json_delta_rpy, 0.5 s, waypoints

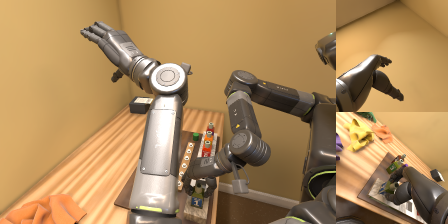R 341 215 99, 2 2 -100, 94 34 2, 31, tips 15 23 124, 24 69 125, 6 69 125, -11 43 56, -22 42 51. L 604 275 487, 94 0 -34, -34 0 -94, 96, tips 15 12 123, 21 -106 124, 4 -106 125, -13 -107 122, -28 -104 102. Camera 199 528 574, 55 -68 -49, -78 -62 -2

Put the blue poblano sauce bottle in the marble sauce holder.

{"right": {"position": {"x": -0.8, "y": -0.2, "z": -0.6}, "grip": 0.44, "thumb": {"thumb_x": -0.2, "thumb_y": -6.9, "thumb_z": 0.1}, "index": {"index_x": 0.1, "index_y": 7.4, "index_z": 0.1}, "middle": {"middle_x": 0.0, "middle_y": 7.4, "middle_z": 0.2}, "ring": {"ring_x": -0.1, "ring_y": -0.4, "ring_z": 1.8}, "little": {"little_x": 0.8, "little_y": -0.9, "little_z": 0.8}}, "left": {"position": {"x": -0.2, "y": 0.0, "z": 0.2}}}
